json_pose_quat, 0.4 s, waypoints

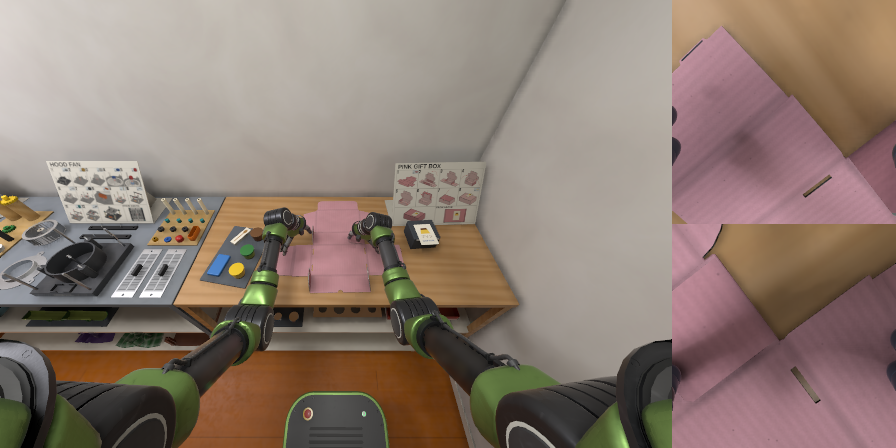R 722 -127 28, 19 -17 -97, -50 -86 5, 126, tips 0 -76 145, 12 74 147, -12 74 147. L 709 172 60, 11 11 -99, 71 -71 0, 126, tips 0 79 144, 12 -74 147, -12 -74 147. Base. Head 0 48. Camera 112 0 838, 67 0 -74, 0 -100 0
{"right": {"position": [0.722, -0.127, 0.028], "rotation": [0.059, 0.959, -0.253, 0.116], "gripper": 0.126, "thumb": [0.000, -0.076, 0.145], "index": [0.012, 0.074, 0.147], "middle": [-0.012, 0.074, 0.147]}, "left": {"position": [0.709, 0.172, 0.060], "rotation": [0.031, -0.920, -0.383, -0.075], "gripper": 0.126, "thumb": [0.000, 0.079, 0.144], "index": [0.012, -0.074, 0.147], "middle": [-0.012, -0.074, 0.147]}, "base": [0.000, 0.000, 0.000], "head": [0.001, 0.837]}

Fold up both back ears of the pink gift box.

{"right": {"position": [0.720, -0.127, 0.020], "rotation": [0.075, 0.959, -0.250, 0.109], "thumb": [0.000, -0.074, 0.146]}, "left": {"position": [0.719, 0.139, 0.056], "rotation": [0.051, -0.944, -0.305, -0.112], "thumb": [0.000, 0.076, 0.145]}, "head": [0.003, 0.838]}
